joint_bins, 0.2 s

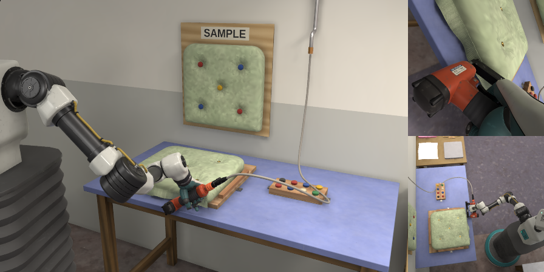R joints -21 47 97 22 -50 9, 320 -526 19, -17 -32 -93, 98 -1 -18, 6, tips 24 40 91, 15 78 129, 6 44 83, -11 44 77, -25 46 59. Torso joints 451. Base. Camera -934 -854 749, 92 21 -32, 22 -98 -1

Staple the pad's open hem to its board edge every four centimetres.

129 129 128 129 128 128 0 127 128 127 128 128 128 128 129 127 128 128 126 129 127 127 128 128 128 128
